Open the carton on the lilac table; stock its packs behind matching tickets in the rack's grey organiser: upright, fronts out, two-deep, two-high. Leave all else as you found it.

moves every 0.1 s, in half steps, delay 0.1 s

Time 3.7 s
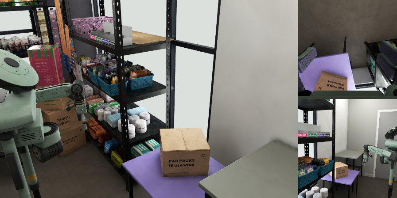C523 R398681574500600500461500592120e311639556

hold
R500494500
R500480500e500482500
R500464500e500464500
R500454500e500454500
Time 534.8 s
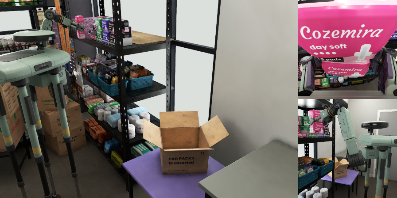C523 R361560758578547541547499412085e283616721

R490484530
hold
hold
hold
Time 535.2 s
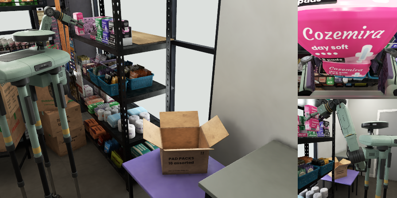C523 R358556765574546549555500417085e284612720

hold
R500500500500498500500
hold
R513500506
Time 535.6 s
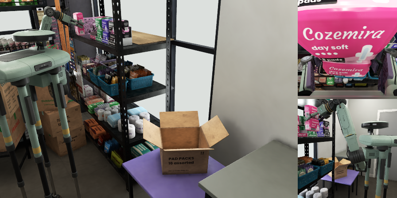C523 R358556765574546550556500417085e284612720

R532500521
R550500534
R559500539
R559500539
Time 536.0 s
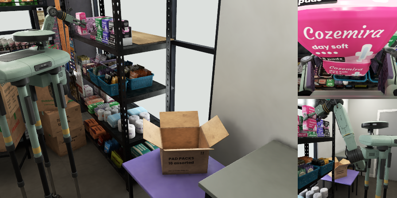C523 R366556770574546549556500417085e290610723

R556500538
R553500535
R548498534
R548498534
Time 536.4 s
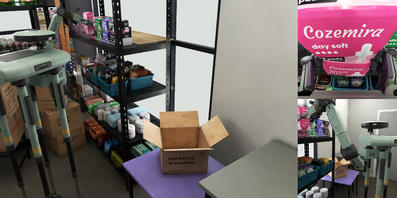C523 R376556778574546549556500417085e296608725

R549500532
R540506525
R524514516
R509520507e501518513
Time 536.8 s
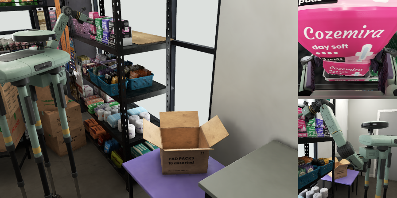C523 R386556784574546549556500417085e303605728

R503524501
R500524500
R498524501
R498524501
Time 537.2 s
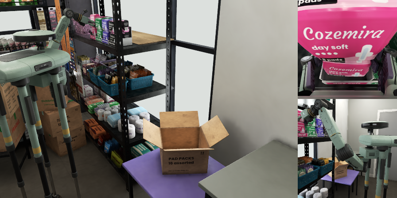C523 R388561785574546550556500417085e302610730

R500524500
R500518500
R499510498
hold
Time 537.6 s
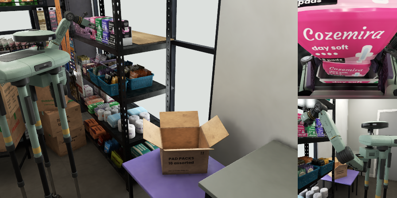C523 R388566785574546550556500417085e299613731

hold
hold
R500500500500500500521
hold
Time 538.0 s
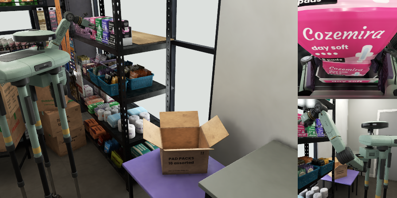C523 R387566785574546550556500417085e299614731

hold
hold
hold
hold
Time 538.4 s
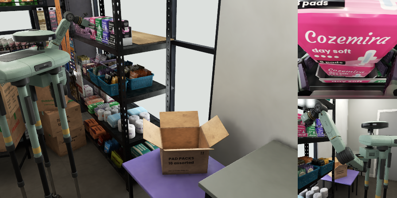C523 R387566785574546550556500417106e299614731

hold
hold
hold
hold
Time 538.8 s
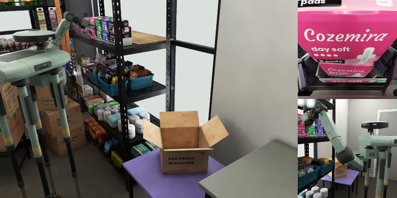C523 R387566785574546550556500417106e299614731

R491498493
R471496481
R455496473
R449496469
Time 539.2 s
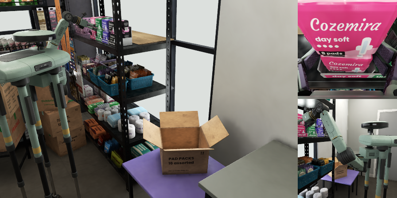C523 R382566782574546550556500417106e295615729

R447494465
R440488457
R429484451
R417480443e461502473
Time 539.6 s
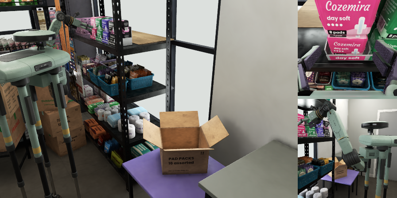C523 R371564774574546550556500417106e289616726

R411478441
R411476441
R423478447
R440484459
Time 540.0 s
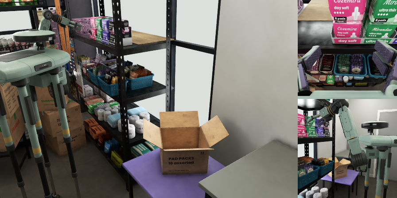C523 R353559762574545550556500417106e280616719

R462492476
R483496490
hold
hold
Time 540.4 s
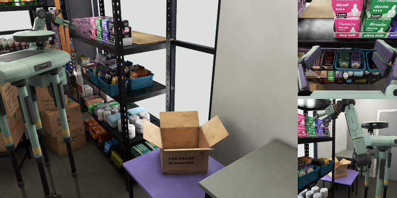C523 R346557757574546550556500417106e276616715

hold
hold
hold
hold
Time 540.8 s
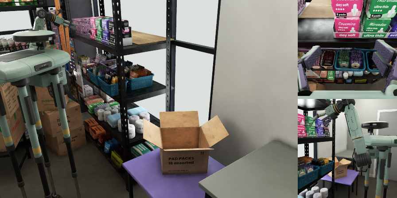C523 R346557757574546550556500417106e276615715

hold
hold
hold
hold
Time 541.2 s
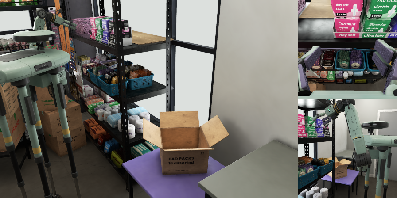C523 R346557757574546550556500417106e276615715

done
